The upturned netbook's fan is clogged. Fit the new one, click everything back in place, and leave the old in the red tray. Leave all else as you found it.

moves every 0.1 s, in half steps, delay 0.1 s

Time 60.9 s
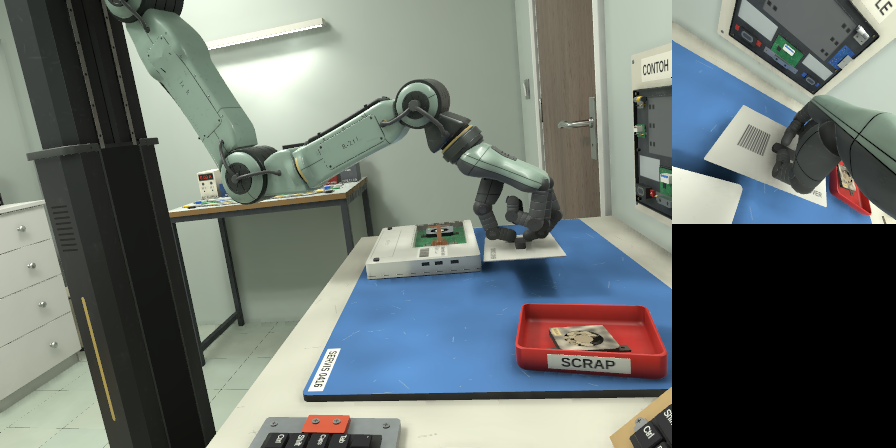C511 R562552431500600499593499462001t522540629i525567631m508554578r487551569e458516474

R467496603502494501500m500500498r500501498
R467500603502494501500
R467502603502494501500
R466502605502494501500
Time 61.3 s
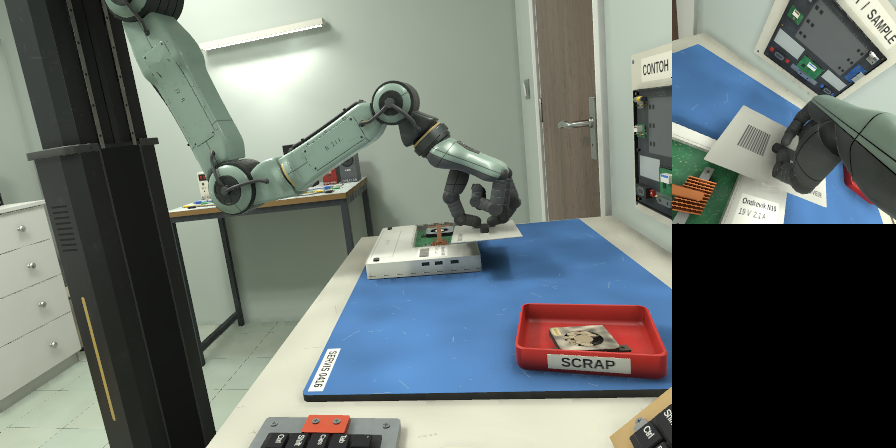C511 R555551454501600500594499466001t522540629i525567631m508554576r486552567e448521484

R467500603502494501500
R465502602
R468506599501496503500
R471510589501496503500
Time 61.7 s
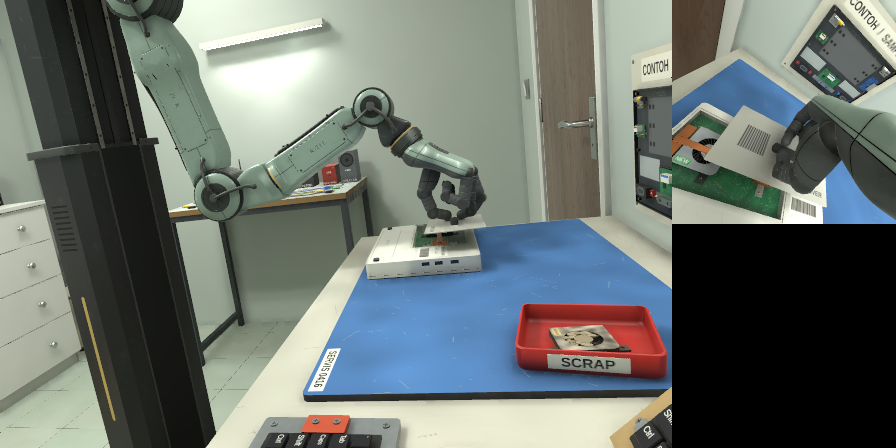C511 R547551477501600500595499469001t522540629i525567631m508554576r486552567e438524492

R480518563502496501500
R490522532
R496518513
R499510504
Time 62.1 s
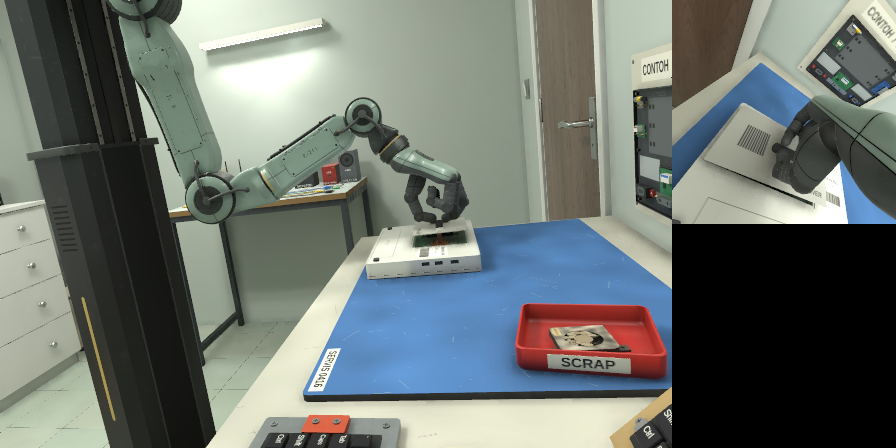C511 R544555489500600500596500471001t522540629i525567631m508554576r486552567e432526495

R500504500
hold
hold
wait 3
R501498498511500499500
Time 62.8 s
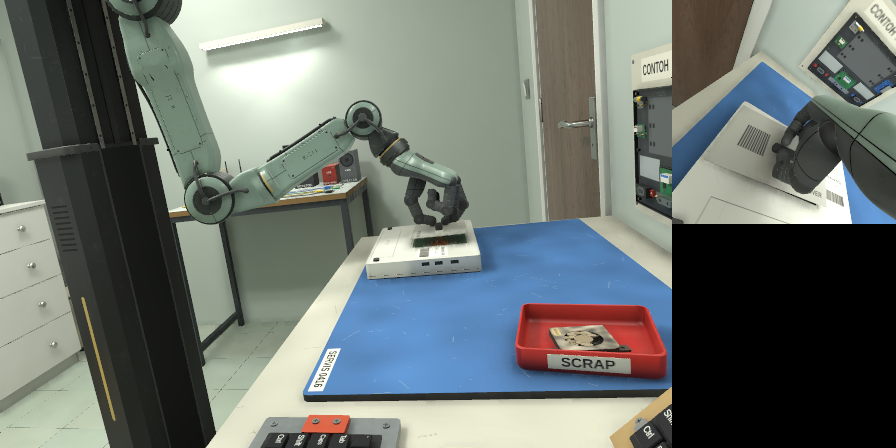C511 R544556489500600500596500471001t522540629i525567631m508554576r486552567e431526495

R499498497519500500500
R499504497515500501500
R498510499
R500510500
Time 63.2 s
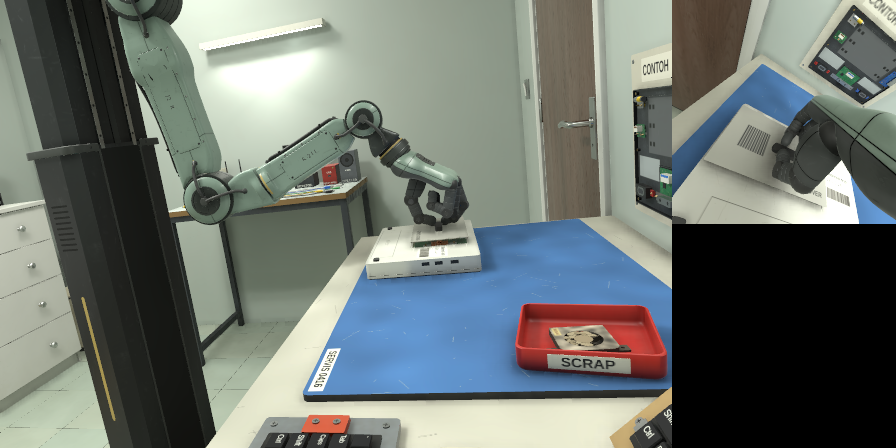C511 R543556489500600510596502471001t522540629i525567631m508554576r486552567e431526494

R500508500
R500506500
R500504500
R500502500
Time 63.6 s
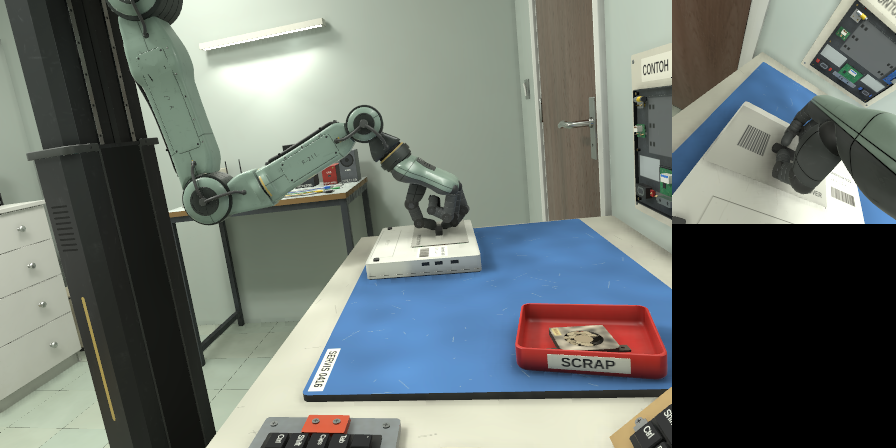C511 R543558489500600510596503471001t522540629i525567631m508554576r486552567e431526494

hold
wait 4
R500510500
R500520500
R498528499
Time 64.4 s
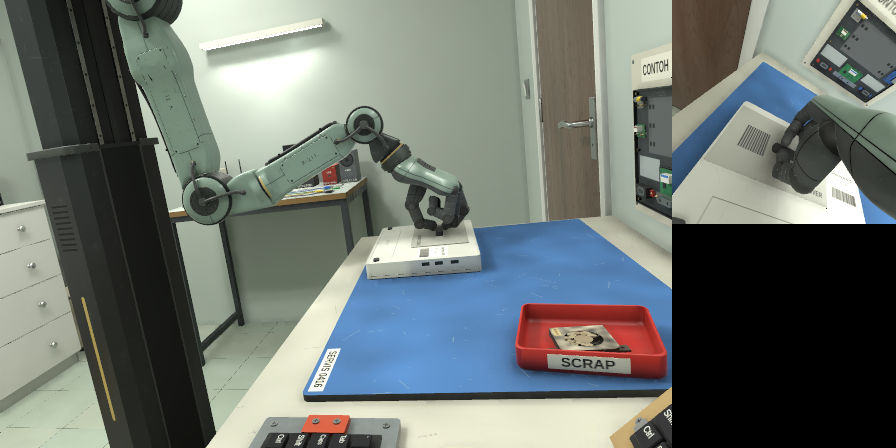C511 R544559489501600510596502471002t522540629i525567631m508554576r486552567e431526494

R498534499
R498538499
R497540501
R497540501
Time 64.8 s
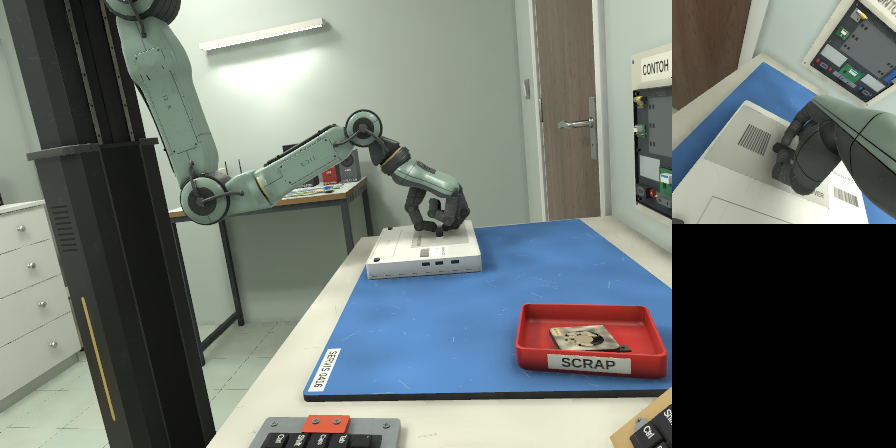C511 R544560489502599510596501471002t522539627i525567630m508554576r486552567e430526494

hold
hold
R496512501
R496494501
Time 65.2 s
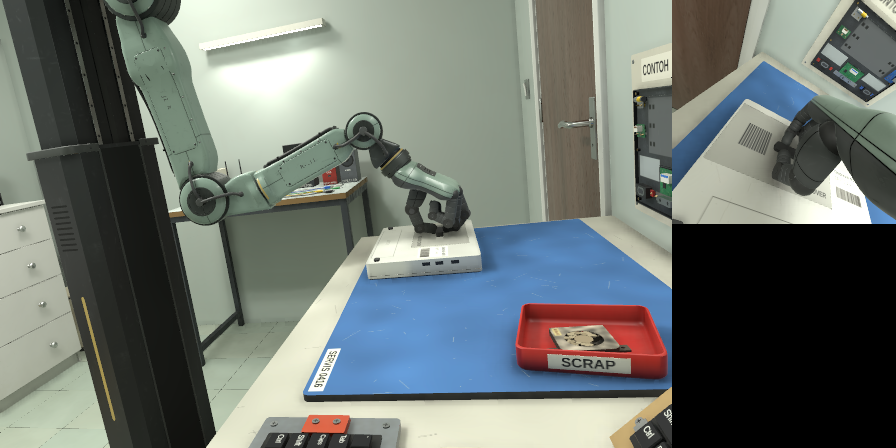C511 R544561489502599510596501471002t522539627i525568630m508554576r486552567e430526494

R498492499
hold
hold
hold
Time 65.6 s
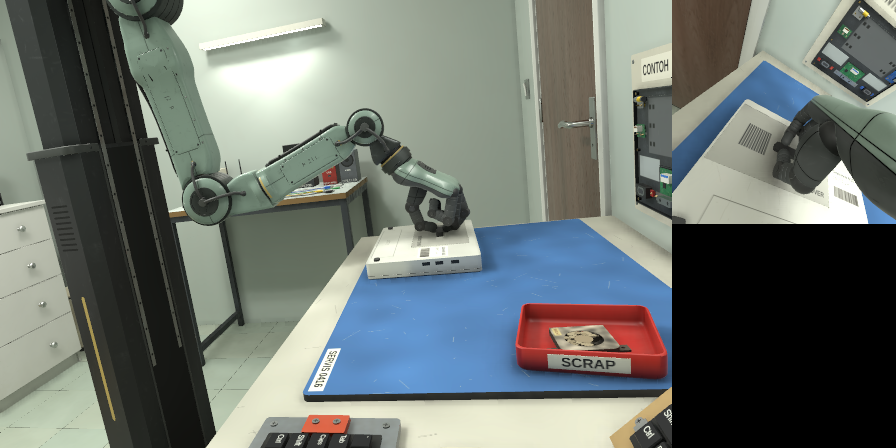C511 R543560489500599510596503471001t522541629i525568632m508554576r486552567e431526494

R500500500
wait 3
Rt501508496i501491494
Rt501503499i501496498
Rt501500500i501500500
Rt500499500i500501500
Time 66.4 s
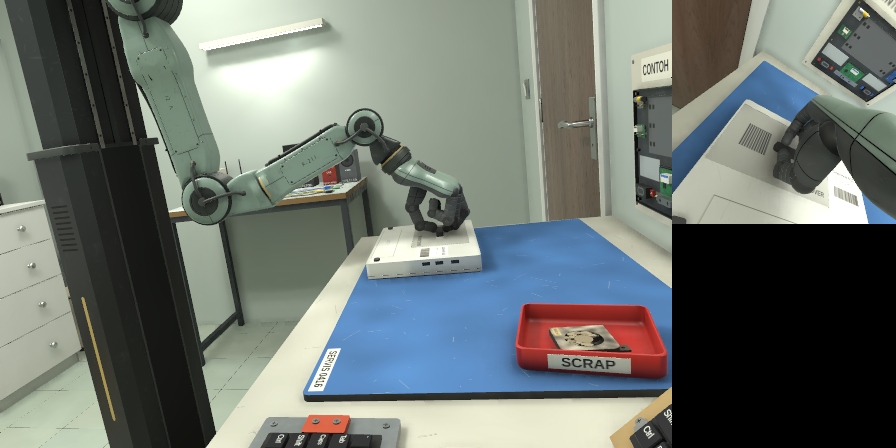C511 R543560489500600510596503471002t522540629i525568632m508554576r486552567e430526494

Rt500499500
Rt500499500i500501500
Rt500497500i500503500
Rt500493501i499508499m500499503r500499502
Rt500490502i498510499m500499507r500497507
Rt501492500i499508499m500500507r500497508
